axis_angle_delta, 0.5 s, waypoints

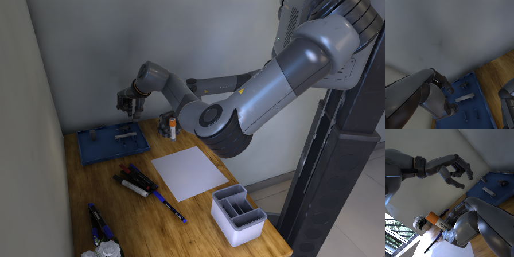R 437 6 92, -27 96 -10, 96 27 -5, 12, tips 17 31 123, 25 59 125, 6 60 124, -14 43 56. L 587 -19 123, 15 8 -99, -77 64 -6, 12, tips 17 -27 124, 25 -67 125, 6 -44 75, -13 -40 67. Base. Camera 307 766 625, 6 -83 -56, -99 -11 5

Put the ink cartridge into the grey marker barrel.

right position: 0.0 0.0 0.0; rotation: 0.72 -0.05 0.69 0.1; gripper: 0.0; thumb: 0.2 1.6 -0.5; index: -0.1 -1.0 -0.3; middle: 0.0 -0.6 -0.3; ring: 0.0 0.0 0.0
left position: 4.8 -1.1 -5.2; rotation: -0.37 0.72 -0.59 7.1; gripper: 1.4; thumb: 0.0 0.2 0.0; index: 0.0 -0.1 0.0; middle: 0.0 0.0 0.0; ring: 0.0 0.0 0.0
base: 0.0 0.0 0.0
